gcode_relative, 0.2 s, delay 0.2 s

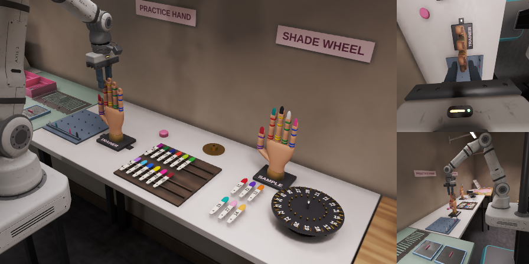R 505 105 1034, 1 0 -100, -100 -1 -1, 27. Base. Camera -358 -896 1558, 72 49 -49, 58 -82 4

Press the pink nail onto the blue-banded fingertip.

G91 G1 X-2.8 Y4.0 Z33.5 A0.0 B0.0 C-9.2 S26.6
